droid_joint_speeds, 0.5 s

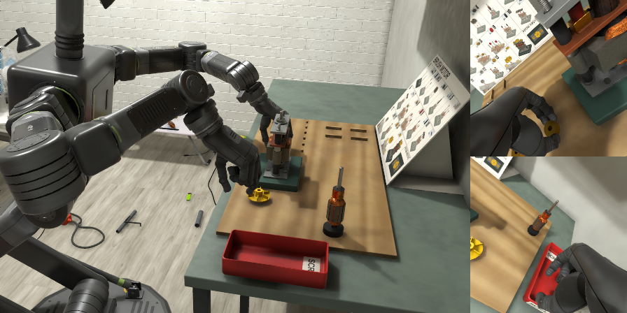R joints 122 69 -98 128 -110 83 -110, 457 -278 135, 0 0 -100, 98 -19 0, 17, tips 15 24 124, 15 69 125, 7 43 74, -10 40 66, -21 39 60. L joints 92 46 -85 106 57 -68 54, 564 160 31, 0 0 -100, -98 19 0, 18, tips 15 -28 124, 24 -60 125, 6 -63 125, -10 -43 56, -22 -41 51. Torso joints 191. Base. Camera 452 -1085 601, 0 90 -44, 100 1 2

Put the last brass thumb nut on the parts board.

[0.00, 0.00, 0.00, 0.00, 0.00, 0.00, 0.00, 0.83, 0.000, 0.000, 0.000, 0.000, 0.000, 0.000, 0.000, 0.000, 0.000, 0.000, 0.000, 0.000, 0.000, 0.000, 0.000, -0.01, 0.00, 0.00, 0.00, -0.01, 0.01, 0.00, 0.74, -0.001, 0.022, 0.005, 0.001, -0.014, 0.002, 0.000, -0.019, 0.004, 0.000, 0.000, 0.000, 0.000, 0.000, 0.000, 0.000, 0.000, 0.000, 0.000]
